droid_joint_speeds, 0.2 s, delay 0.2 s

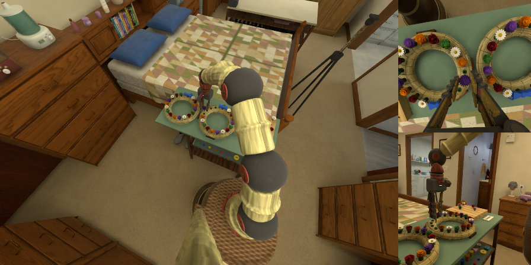R joints -29 36 23 72 0 49 43, 635 330 919, 0 -1 -100, 25 97 -1, 29. Torso joints 246. Base. Camera 40 213 1717, 43 11 -90, 26 -97 0

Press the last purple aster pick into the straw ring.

[0.00, 0.09, 0.04, -0.02, 0.00, -0.11, 0.00, 0.82, 0.000, 0.000, 0.000, 0.00]
